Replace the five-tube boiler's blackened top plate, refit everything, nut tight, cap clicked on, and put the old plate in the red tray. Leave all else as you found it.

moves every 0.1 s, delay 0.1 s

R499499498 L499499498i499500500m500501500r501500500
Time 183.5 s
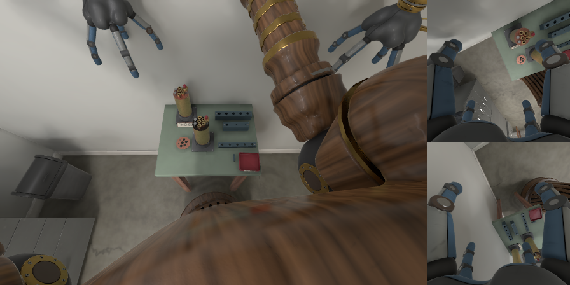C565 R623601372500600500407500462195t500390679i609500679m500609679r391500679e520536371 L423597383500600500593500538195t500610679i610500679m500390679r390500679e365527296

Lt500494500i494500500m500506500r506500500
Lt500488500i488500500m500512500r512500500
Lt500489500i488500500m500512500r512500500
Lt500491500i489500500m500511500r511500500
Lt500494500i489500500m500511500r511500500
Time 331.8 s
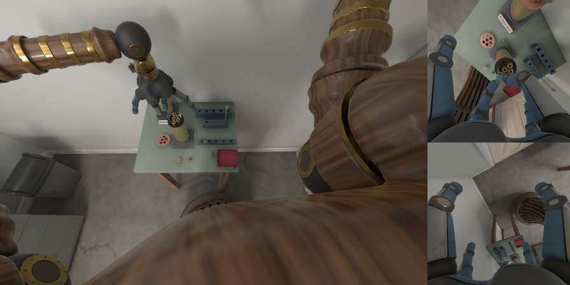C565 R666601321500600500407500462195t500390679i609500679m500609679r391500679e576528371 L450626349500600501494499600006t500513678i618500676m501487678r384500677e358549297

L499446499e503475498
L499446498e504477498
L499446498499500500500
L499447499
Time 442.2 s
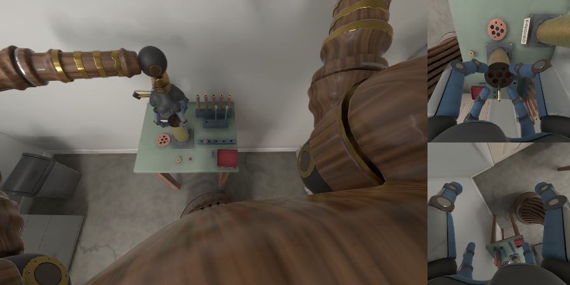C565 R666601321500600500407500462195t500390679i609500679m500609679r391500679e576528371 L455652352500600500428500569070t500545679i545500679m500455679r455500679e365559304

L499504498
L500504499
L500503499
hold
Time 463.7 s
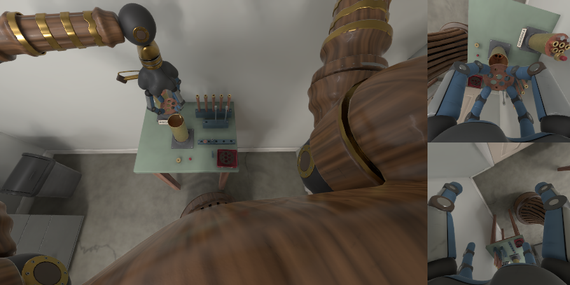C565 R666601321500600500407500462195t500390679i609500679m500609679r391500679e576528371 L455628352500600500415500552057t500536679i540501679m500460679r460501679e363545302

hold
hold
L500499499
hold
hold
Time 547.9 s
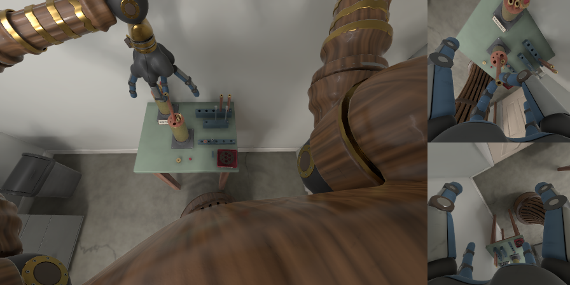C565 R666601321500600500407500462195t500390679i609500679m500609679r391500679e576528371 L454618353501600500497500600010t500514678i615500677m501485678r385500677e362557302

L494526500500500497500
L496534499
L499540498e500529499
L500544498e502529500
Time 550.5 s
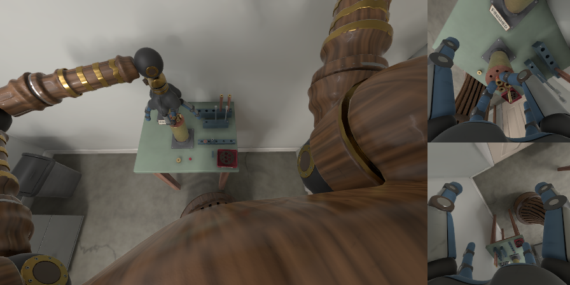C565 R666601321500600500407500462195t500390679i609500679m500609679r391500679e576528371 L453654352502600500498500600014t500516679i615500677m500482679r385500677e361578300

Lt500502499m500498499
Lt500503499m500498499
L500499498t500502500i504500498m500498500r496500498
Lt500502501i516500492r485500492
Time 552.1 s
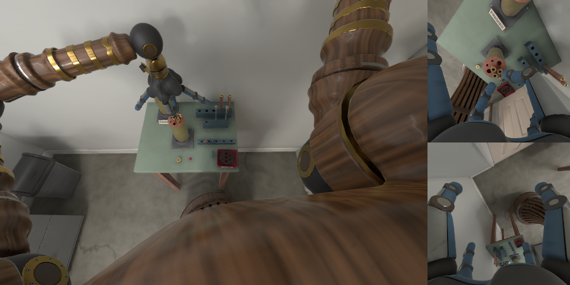C565 R667601322500600500407500462195t500390679i609500679m500609679r391500679e576528371 L461638358503600500490500600026t500523679i646500657m500477679r354500658e368569307

L542506529500494501500e544505532
L543508530501495500500e545506529
L542508529501495500500e546506526
L541508528501495500500
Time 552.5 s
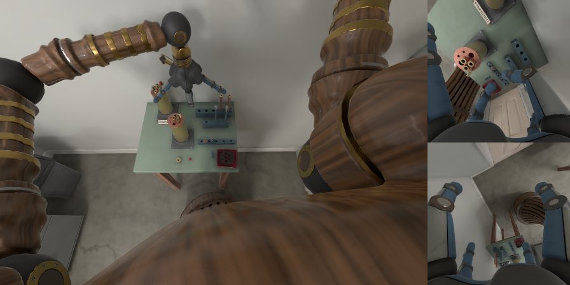C565 R666601321500600500407500462195t500390679i609500679m500609679r391500679e576528370 L481641372501600499481501598027t500523679i646500657m500477679r354500658e387571319

L541508528501494500500
L542508529502494500500
L542508530502495501500
L542509530501495501500
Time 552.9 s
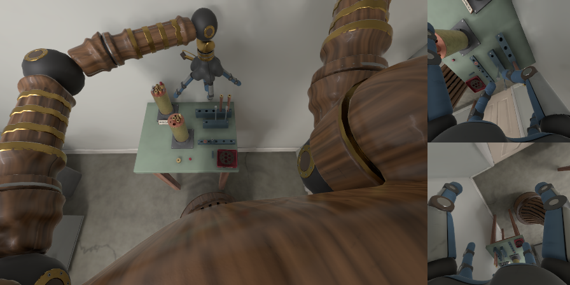C565 R666601321500600500407500462195t500390679i609500679m500609679r391500679e576528371 L497645384500600499474501597027t500523679i646500657m500477679r354500658e409571328

L535513525501495500500
L524521516502495500500
L512523508502496500500
L503518502
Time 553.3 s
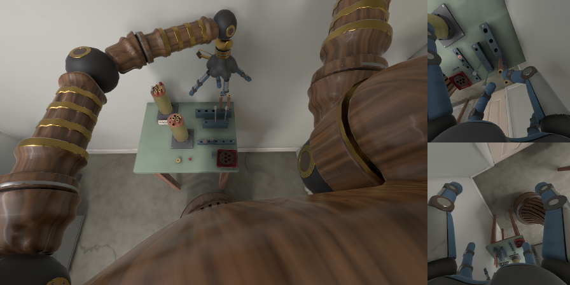C565 R666601321500600500407500462195t500390679i609500679m500609679r391500679e575528370 L509654393499600499467501594027t500523679i646500657m500477679r354500658e424575331

L498510500502499499500
L498504499
hold
hold
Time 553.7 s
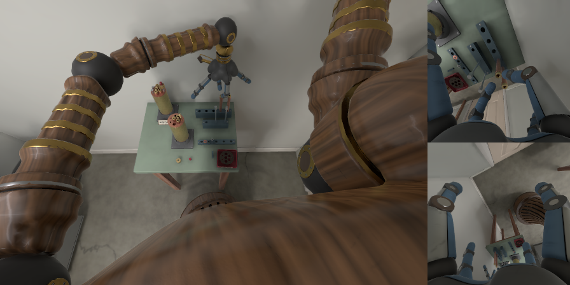C565 R666601321500600500407500462195t500390679i609500679m500609679r391500679e575528370 L509655393500600500466500594027t500523679i646500657m500477679r354500658e424576331

hold
hold
hold
L498503498
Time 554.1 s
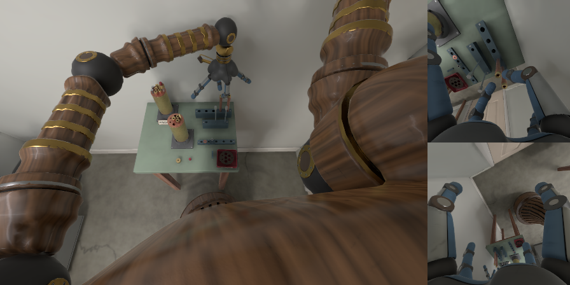C565 R666601321500600500407500462195t500390679i609500679m500609679r391500679e575528370 L509656393500600500466500594027t500523679i646500657m500477679r354500658e424576331

L499508497
L499513497
L500514498
L500511498
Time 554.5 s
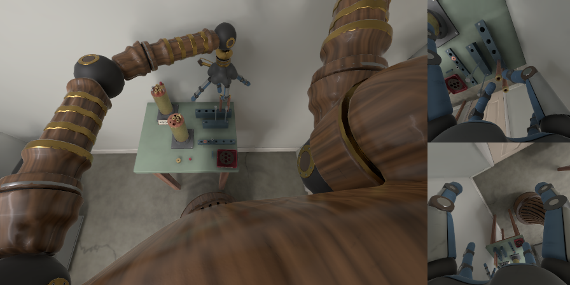C565 R666601321500600500407500462195t500390679i609500679m500609679r391500679e575528370 L509662393500600500466500594027t500523679i646500657m500477679r354500658e425579331

L499507498
hold
L499500499
hold
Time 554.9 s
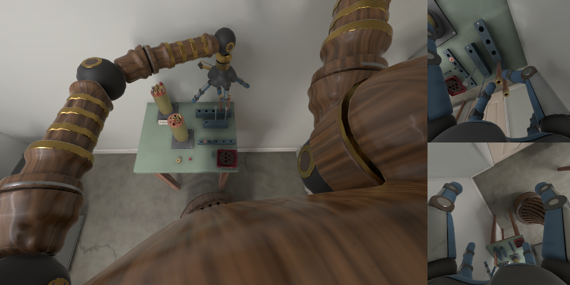C565 R666601321500600500407500462195t500390679i609500679m500609679r391500679e575528370 L509663393500600500466500594027t500523679i646500657m500477679r354500658e425580331

hold
L499499498t500497500m500503500
Lt500495500m500505500
L498499498
Lt500495500m500506500
Lt500495500m500506500
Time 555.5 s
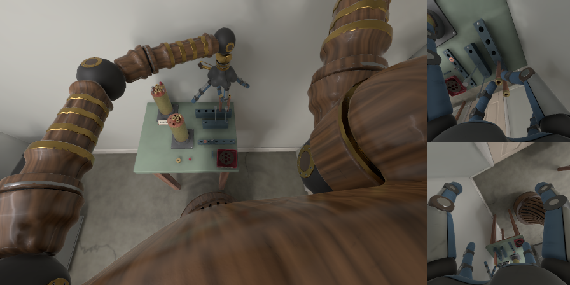C565 R666601321500600500407500462195t500390679i609500679m500609679r391500679e575528370 L508663393500600500466500594018t500519679i646500657m500481679r354500658e424580330

L500499498t500495500m500506500
Lt500497498i499500501m500506496
Lt500491494i495500505m500516490r503500503
Lt500484489i492500506m500525483r507500506
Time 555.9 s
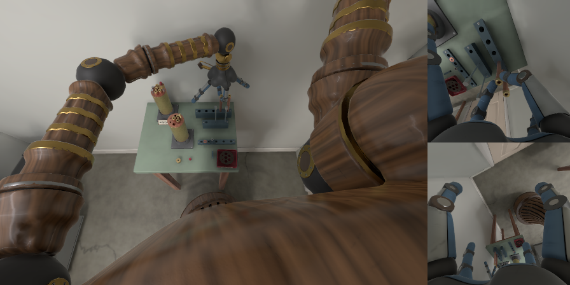C565 R666601321500600500407500462195t500390679i609500679m500609679r391500679e575528371 L509663393500600500466500594013t500517679i646500658m500484680r354500658e424580331

Lt500482489i492500506m499525483r509500508
L499498498i492500506r508500507
L499493498i492500506r508500506
L499486499i492500505m500524484r508500506
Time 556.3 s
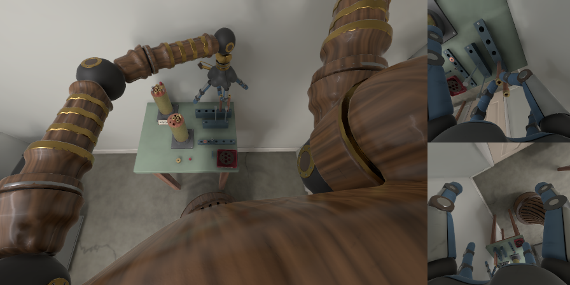C565 R666601321500600500407500462195t500390679i609500679m500609679r391500679e575528370 L508663392500600500466500594010t500516678i636500665m500486678r363500666e424580330

L500476499i492500505r506500504
L500468498i492500505r505500503
L499461498i492500505r502500501
L497458497i491500505r504500502e500482502
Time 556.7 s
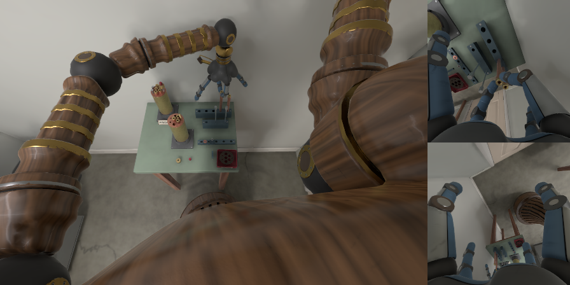C565 R666601321500600500407500462195t500390679i609500679m500609679r391500679e575528370 L509652392500600500466500594010t500516678i627500672m500486678r371500671e423573331

L495459495500498500500i492500504r505500503e497483501
L492463492500497500500e494486500
L488464490499496500500i496500502r505500503
L484465486499495500500
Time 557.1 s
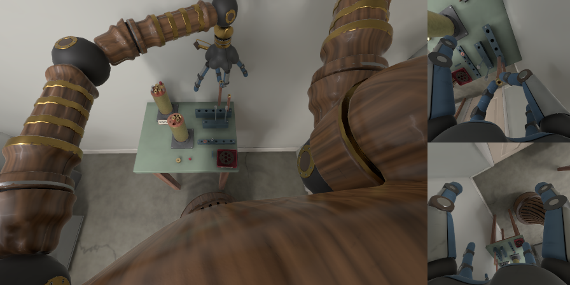C565 R666601321500600500407500462195t500390679i609500679m500609679r391500679e575528370 L505633390500600500462500593010t500516678i618500676m500486678r376500674e418566331

L480464482500494500500
L476464479500492500500
L472464477499491500500
L471465475499490500500
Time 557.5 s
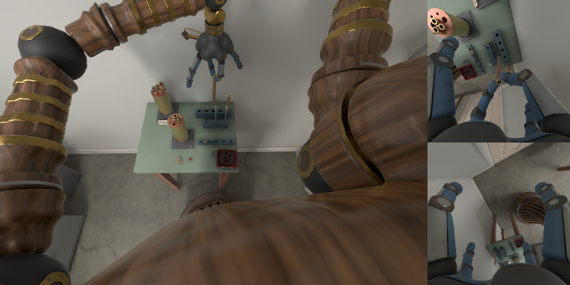C565 R666601321500600500407500462195t500390679i609500679m500609679r391500679e575528370 L496618382501600501452499588010t500515678i616500677m500486678r378500675e405558328

L470464474499490501500
L469465474499490501500
L469464474499490500500e472474485
L469464474499489500500t500483489m501524485e471465481
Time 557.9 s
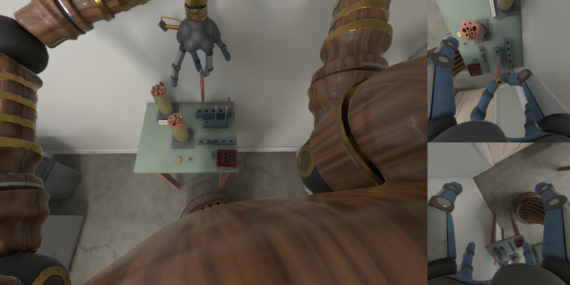C565 R666601321500600500407500462195t500390679i609500679m500609679r391500679e576528370 L483603371500600501439499579010t500515678i616500677m500486678r378500675e391548321

L469464474499489500500
L469467473498490500500
L469480473498490500500
L470492475499489500500
